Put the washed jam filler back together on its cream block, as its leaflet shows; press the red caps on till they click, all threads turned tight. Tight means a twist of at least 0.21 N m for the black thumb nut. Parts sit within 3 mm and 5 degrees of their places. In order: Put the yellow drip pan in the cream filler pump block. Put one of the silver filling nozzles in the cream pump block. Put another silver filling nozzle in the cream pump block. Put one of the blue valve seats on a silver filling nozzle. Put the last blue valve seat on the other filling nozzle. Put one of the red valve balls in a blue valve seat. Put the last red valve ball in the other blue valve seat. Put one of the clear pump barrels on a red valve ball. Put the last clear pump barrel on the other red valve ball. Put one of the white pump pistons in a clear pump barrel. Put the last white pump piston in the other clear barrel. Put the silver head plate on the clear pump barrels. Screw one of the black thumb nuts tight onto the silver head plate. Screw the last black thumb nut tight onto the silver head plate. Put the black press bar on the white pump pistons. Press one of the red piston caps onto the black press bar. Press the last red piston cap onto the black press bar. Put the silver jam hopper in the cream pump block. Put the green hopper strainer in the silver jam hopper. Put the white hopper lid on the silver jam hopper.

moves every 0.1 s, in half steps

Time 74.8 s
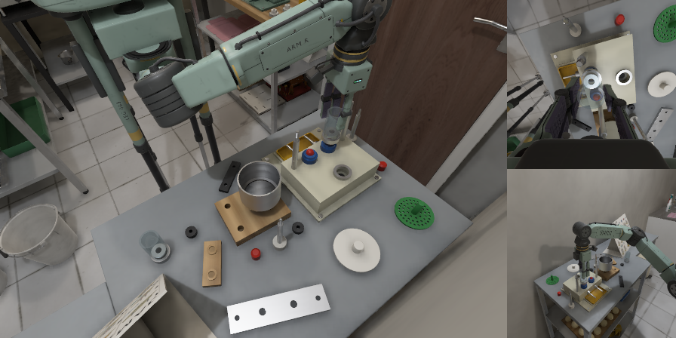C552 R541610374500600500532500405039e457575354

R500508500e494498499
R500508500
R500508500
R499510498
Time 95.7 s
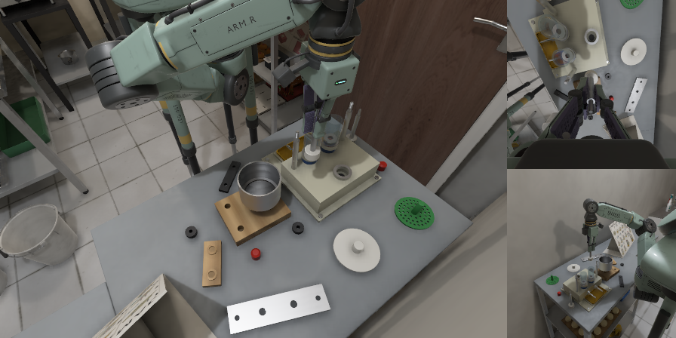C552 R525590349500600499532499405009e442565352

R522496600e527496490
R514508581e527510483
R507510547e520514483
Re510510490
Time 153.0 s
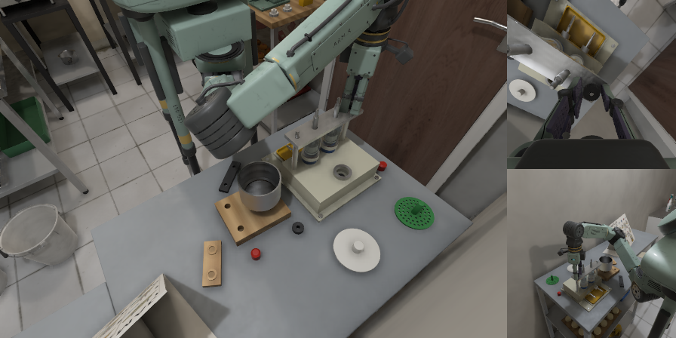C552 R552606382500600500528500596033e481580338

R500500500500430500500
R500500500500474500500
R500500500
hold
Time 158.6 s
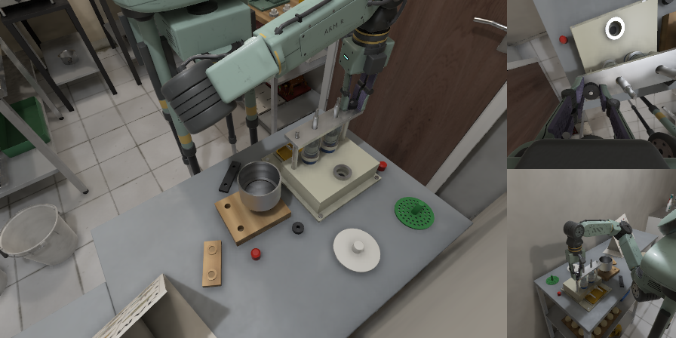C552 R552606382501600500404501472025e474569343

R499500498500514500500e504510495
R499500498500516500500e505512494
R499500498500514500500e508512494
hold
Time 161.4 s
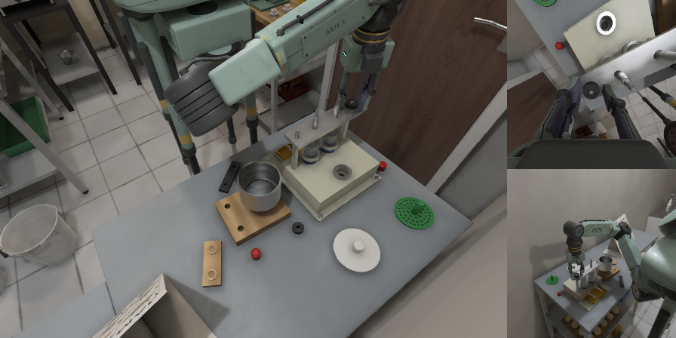C552 R552604382500600500400500491038e475570343

R501460494499474498500
R505478494498448501500
R511486487498434501500
R510486483497430500500
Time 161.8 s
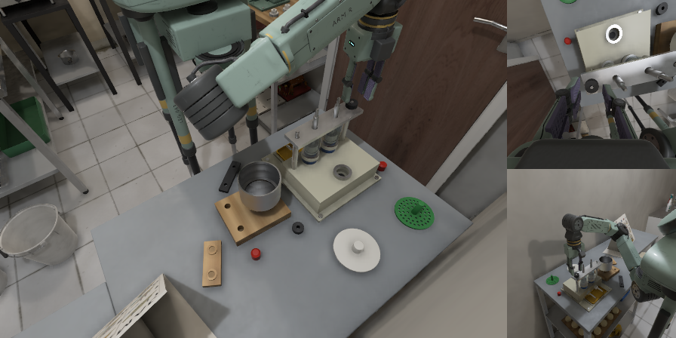C552 R552599381501600500405501467038e479573341

R509486479499426498500e517516493
R509488479499426498506e504504499
R508490477497428500500e498498501
R506490474497428500500e493498500
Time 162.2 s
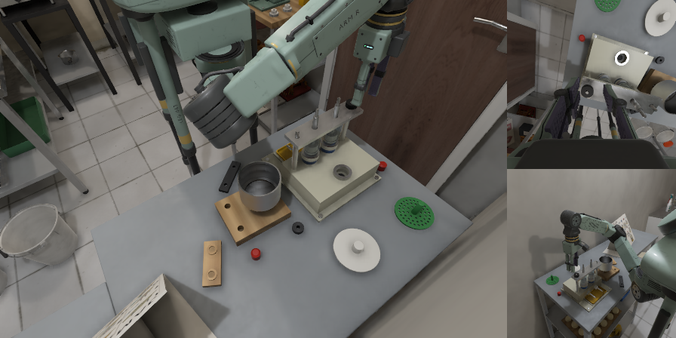C552 R555595376502600500440501420043e481575340

R503492470499428498500e486494500
R501494470499426498500e488504497
R498498470499426498500e485506496
R496502466500428497500e479502498
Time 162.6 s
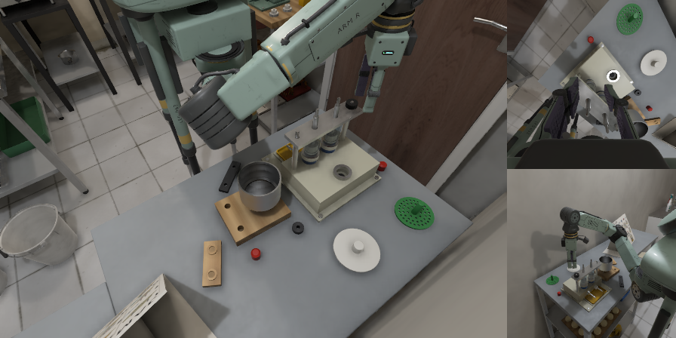C552 R555594369503600500490501400044e479576340

R492504464500428497500e473502497
R488506462500428500500e473502497
R484512460500428500500e469502498
R478516459500428500500e466506497
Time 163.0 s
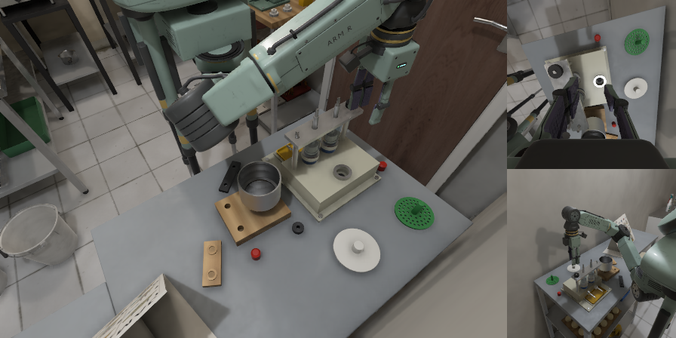C552 R553596361503600503541501409044e473576339

R471522457499426498500e459510497
R466526453497426500500e454510498
R461532449498426501500e452514498
R457536447498426501500e447514498
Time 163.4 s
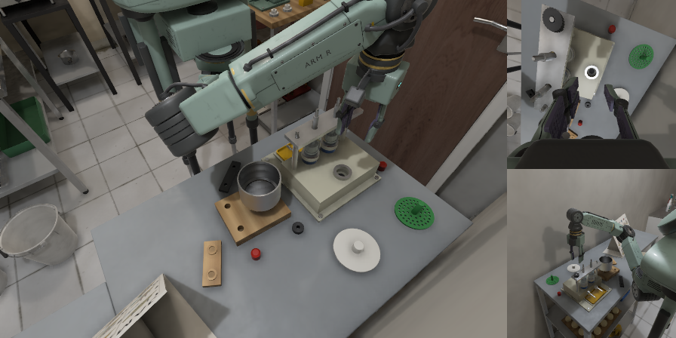C552 R546601352502600503582501442044e464579338

R452542443498426501500e441516500
R449546443497426500500e434508508
R448552444497428500500e434512510
R443556445497428500500e435516512
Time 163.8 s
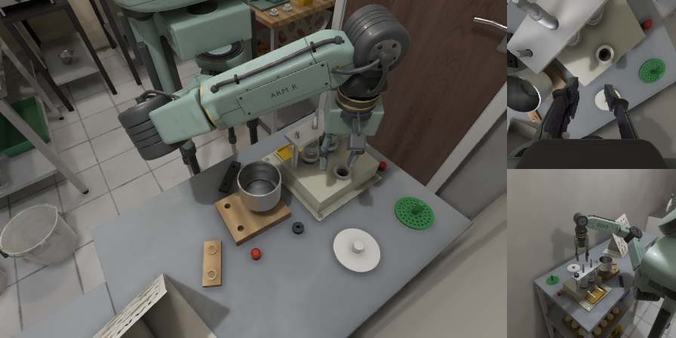C552 R535611340500600502600500493044e450582340

R443562445497428500500e433520513
R440566444497426500500e438528513
R444570449497426500500e440532513
R450574454497428500500e447536511
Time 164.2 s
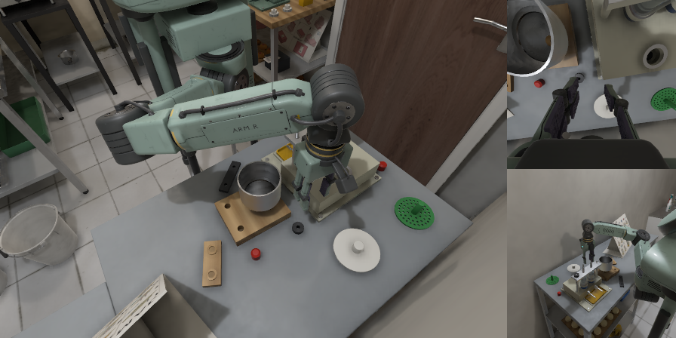C552 R523625328500600501589500545044e437588342

R464572467499436498500e460540506
R478564479499448498500
R489538491498470501500
hold
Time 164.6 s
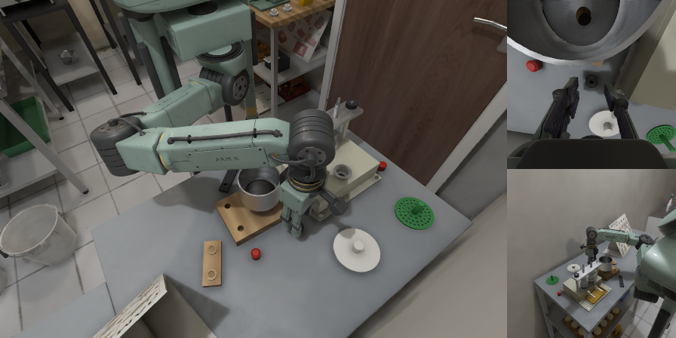C552 R517638323500600500568500574044e431596343

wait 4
R500500500
hold
hold
R501528502502500499500
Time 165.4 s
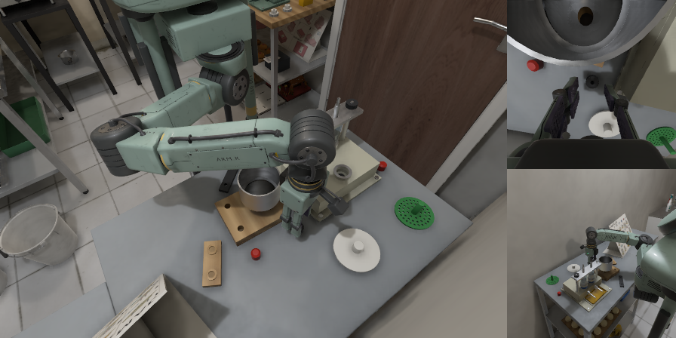C552 R517638323500600499567501575044e431596343

R503552500
R503556500
R500536500e493514500
R500518500
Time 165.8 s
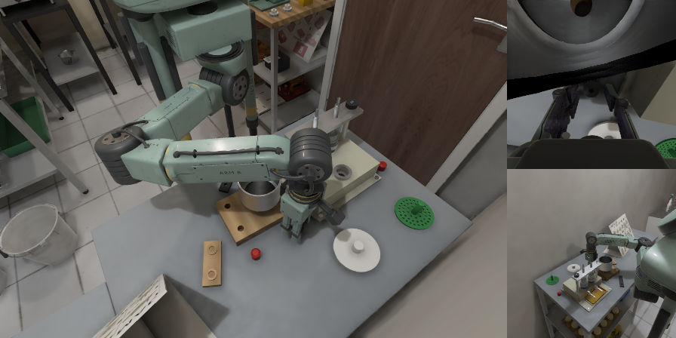C552 R517647323500600500566500575044e430601342

R500506500
hold
R500500500500498500460
R498498501500498500460
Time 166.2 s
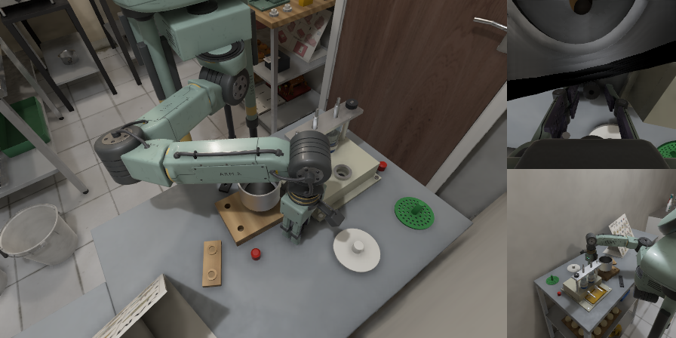C552 R517649323500600500566500575043e430601342

R500500500500500500460
R500500500500500500463
hold
hold
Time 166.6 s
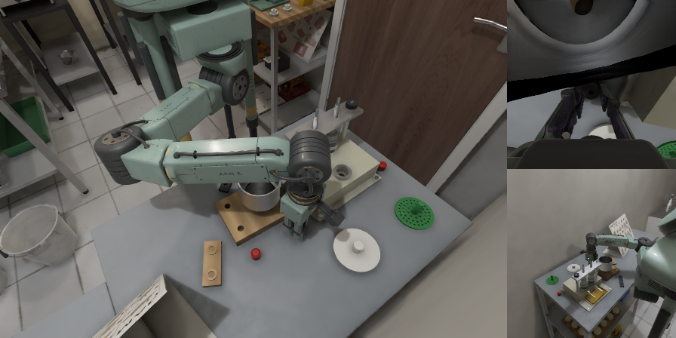C552 R517648323500600500566500575026e430601342

hold
hold
R501472502
R502440503
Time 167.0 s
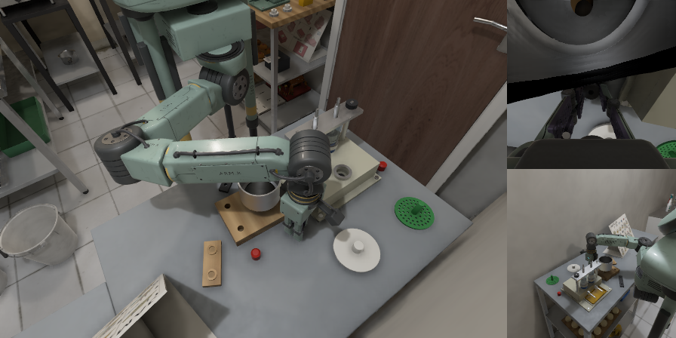C552 R517646323500600500566500575025e430601342

R505410514e509450506
R510394525e517438507
R517388537e523434508
R518390549e526438509
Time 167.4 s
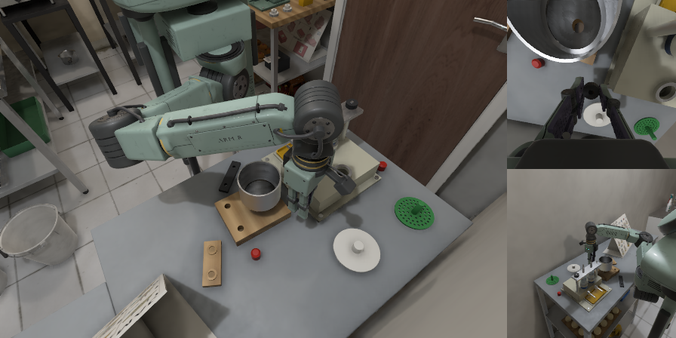C552 R519625328501600500566500575025e434589343

R513400560e521442512
R510404569e517442517
R500416586e508448521
R490432596e497456524
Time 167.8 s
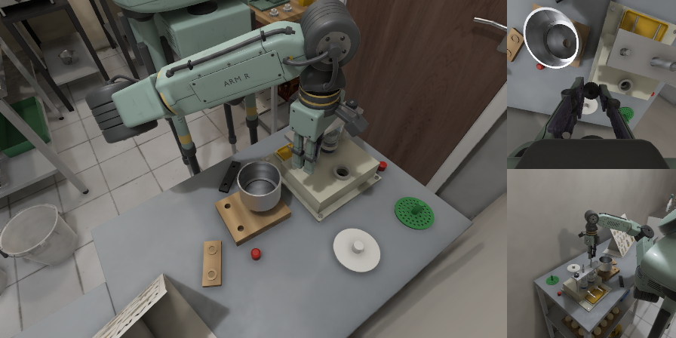C552 R521605343500600499566500575025e437577347

R479460591e485470523
R477482578e480484520
R483496544503502500500
R493500517
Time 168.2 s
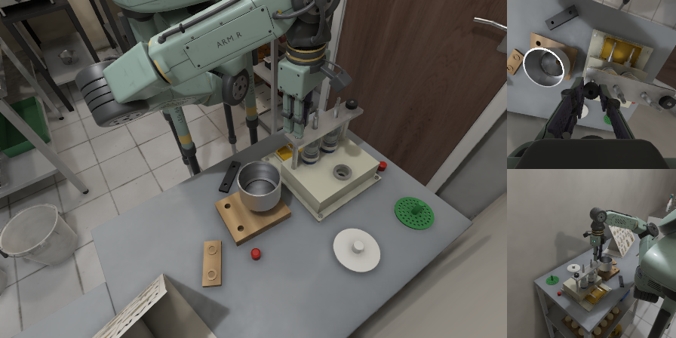C552 R517599358501600499566500575025e434572351

hold
hold
hold
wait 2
R502502499
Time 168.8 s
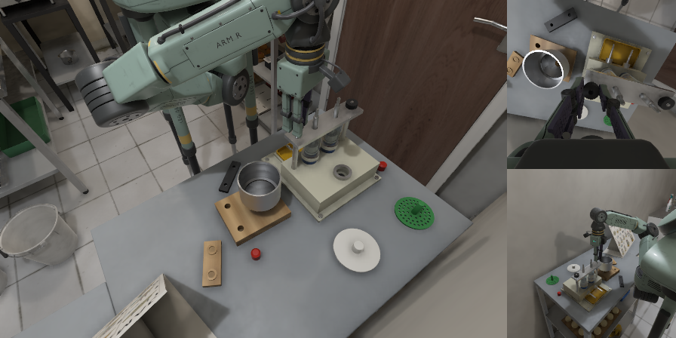C552 R517599359500600500566500575025e434572351

R503504498
R503506500
R501508502
R500508500
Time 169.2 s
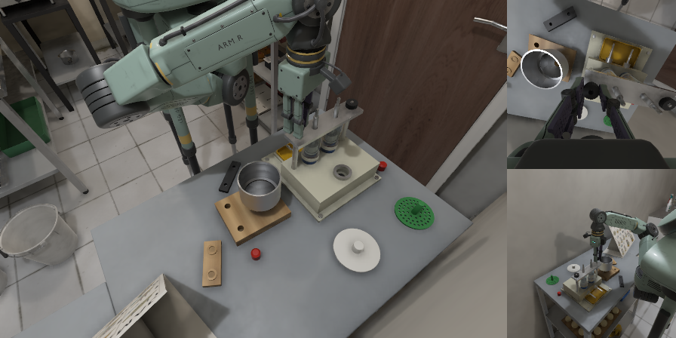C552 R518601359500600500566500575025e434573351

R499508498
R500510500
R500510500498500501500
R500510500
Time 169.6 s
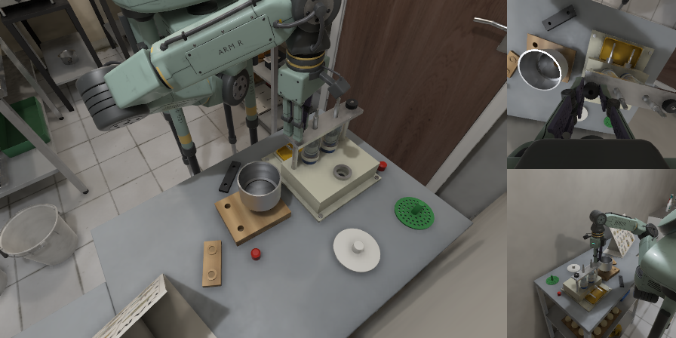C552 R518603359500600500566500575025e434574350

R500508500
R500510500
R500510500
hold
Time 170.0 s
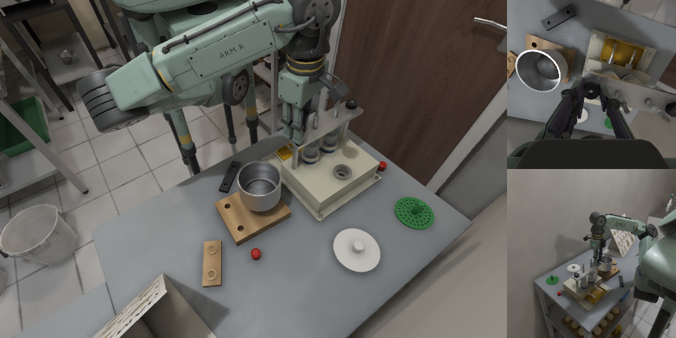C552 R518604359500600500566500575025e434575350

R500500500
hold
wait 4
R500500497500548500500e487472524
R500502497500594500500e485468528
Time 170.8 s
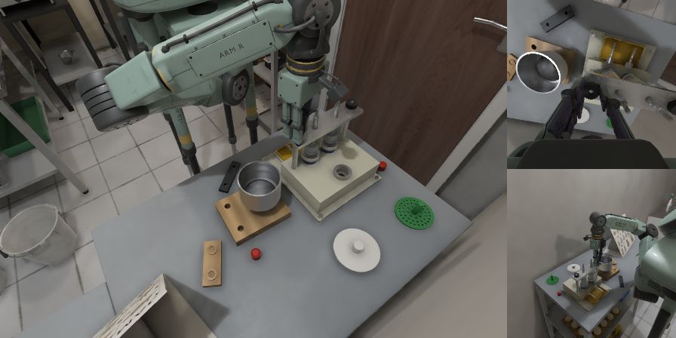C552 R518604359500600500575500566025e433573352

R500502497500614500500e492484516
R500502497500616500500e496496505
R499502498499616498500e496496505
R499502498499616498500e499502498
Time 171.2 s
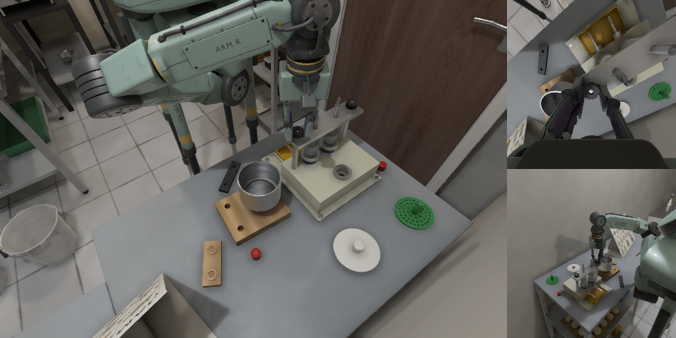C552 R518605359500600500599500489025e431570354

R499502498500618500500e499502498
R499502498500616500500e500498503
R499502498500616500500e499504498
R499502498500616500500e500504497
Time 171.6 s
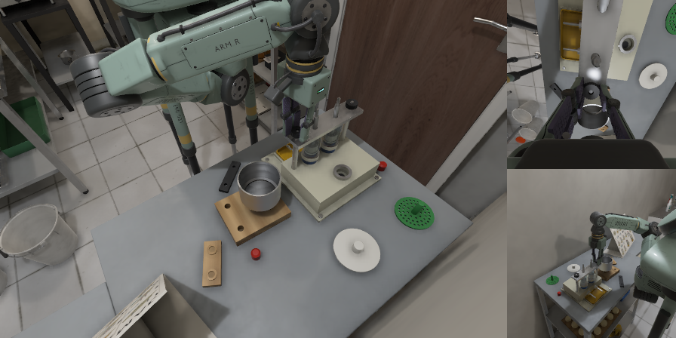C552 R517605358500600500557500418025e431570354

R499502498500616500500e500498503
R499502498498618501500e497494507
R499502498498616501500e500500500
R499502498500616500500e500504497
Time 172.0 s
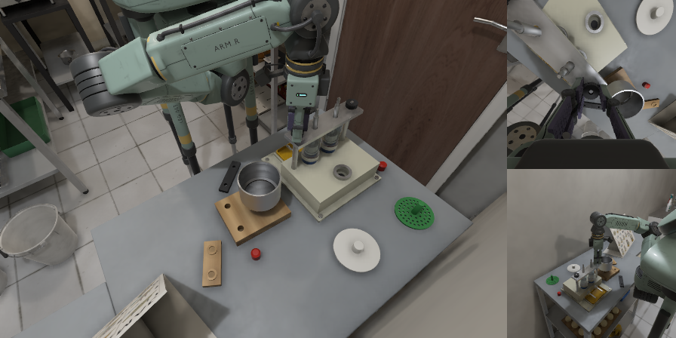C552 R517605358500600500476500403025e431570354

R500502500500616500500e500500500
R500502500498616501500e500500500
R500502500500616500500e500504497
R500502500500616500500e500502497
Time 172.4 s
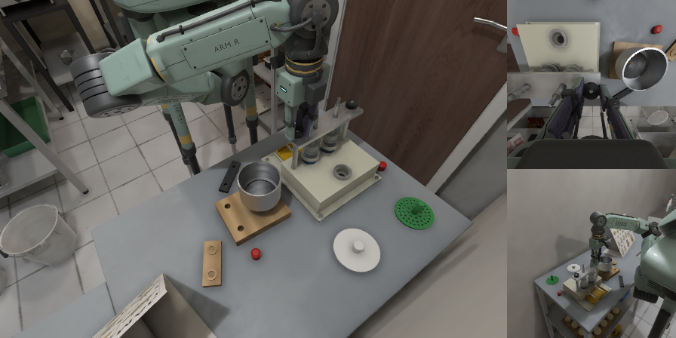C552 R517605359500600500411500454025e431570354

R500502500498616501500e500498500
R500502500498618501500e500496503
R502502499500618500500e502502499
R502502499500614500500e502502499
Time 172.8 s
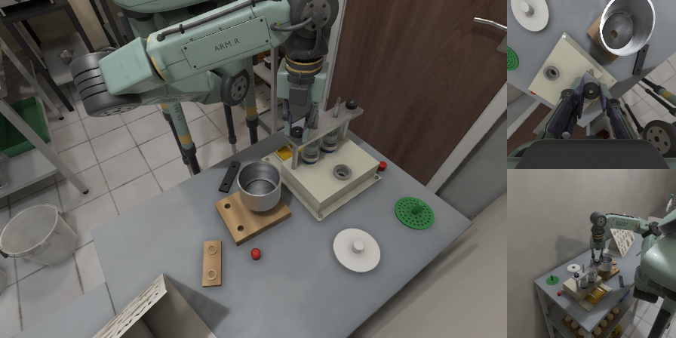C552 R517605359500600500407500536025e431570354

R502502499500618500500e495486513
R502502499500608500500e491472526
R502502499500568500500
R502502499500526500500e499494506
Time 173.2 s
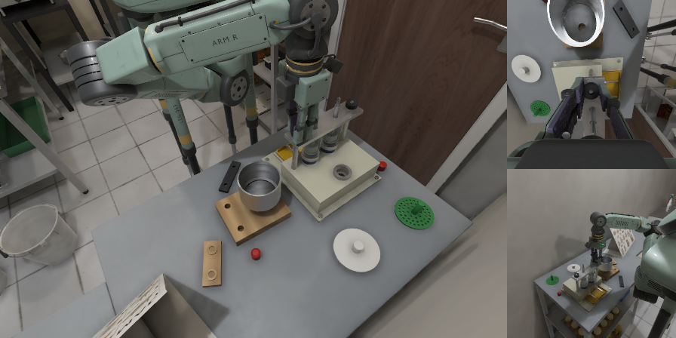C552 R517605359500600500453500588025e430566358

hold
hold
R500500500500500500500
hold
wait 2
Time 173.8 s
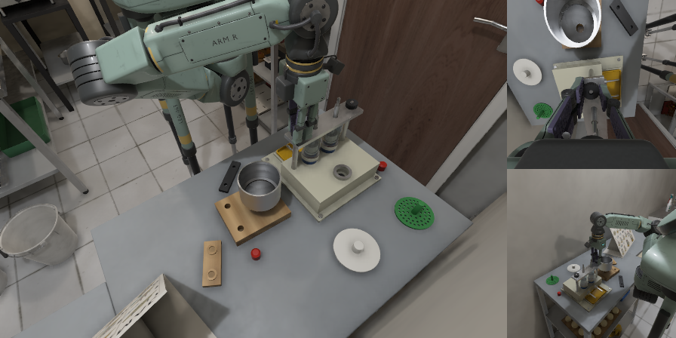C552 R517605359500600500455500589025e430566358

R500500500500500500510
R500500500500500500508
hold
hold
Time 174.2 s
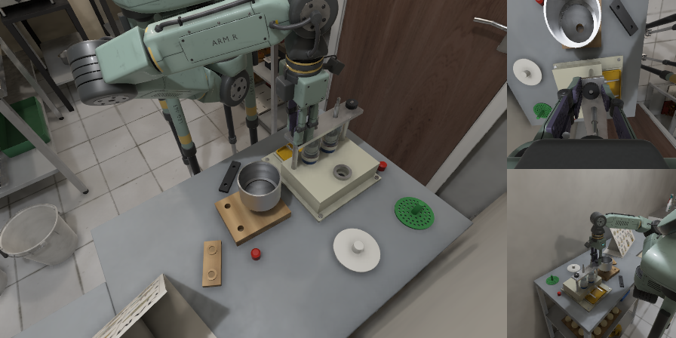C552 R517605359500600500455500589033e430566358

R500500500500496500500
R499500498500460500500
R499502498500416500500
R500502497500390500500
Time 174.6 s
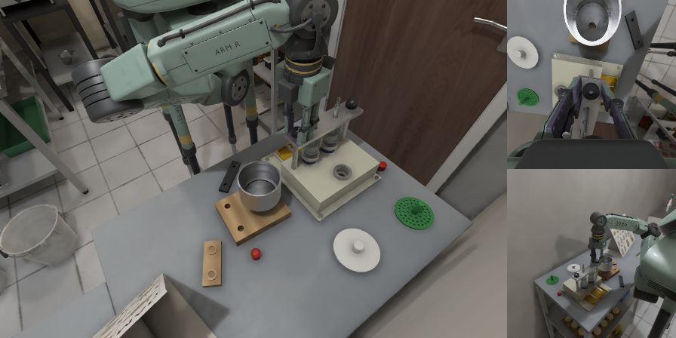C552 R517605359500600500424500565033e431572353

R502502499498382501500e526550457
R500500500498382501500e513522481
R498500501500380500500e505508494
R500500500501382502500e504506495
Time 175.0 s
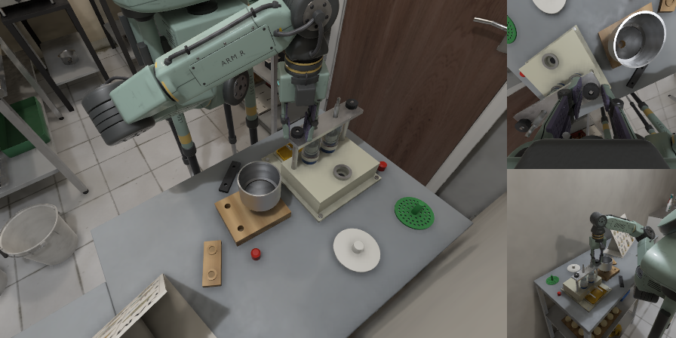C552 R517605359500600500401500485033e435579347

R502500499501382502500e501496502
R502500499500382500500e501496502
R500500500500384500500e502502499
R500500500500382500500e500500500
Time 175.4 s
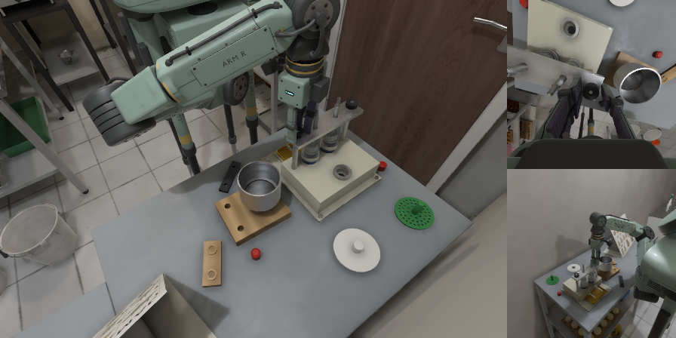C552 R517605358500600500447500415033e435579346

R502500499500384500500e500496503
R500500500500380500500e500498500
R500500500500380500500e502502499
R500500500500382500500e502502499
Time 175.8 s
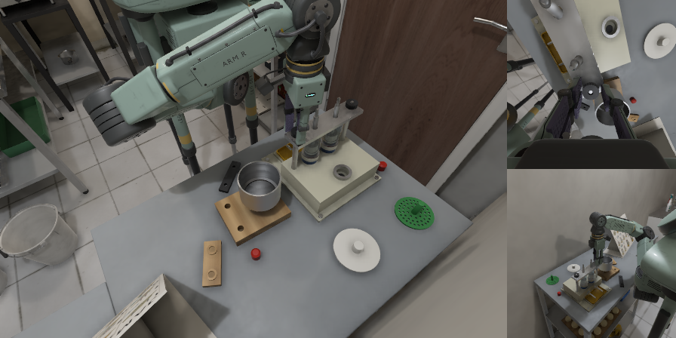C552 R517605358500600500530500405033e435579346

R501500502500384500500e500496503
R501500502500382500500e500496503
R500500500500384500500e500500500
R500500500500384500500e500502497
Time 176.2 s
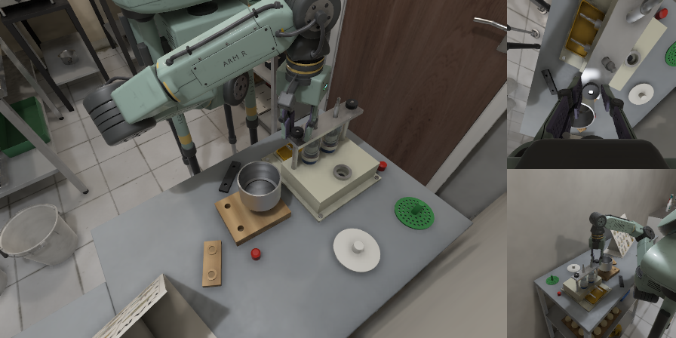C552 R518605358500600500592500460033e435579347

R500500500500382500500e497496502
R500500500500380500500e497498502
R500500500500382500500e502502499
R500500500500384500500e504506495
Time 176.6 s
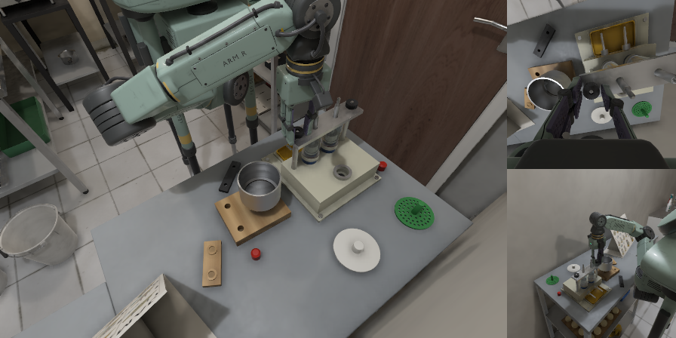C552 R518605358500600500590500544033e435579347

R498500501500380500500e498500501
R498500501500382500500e500506497
R500500500500384500491e513524483
R502500499500422500500e514520485
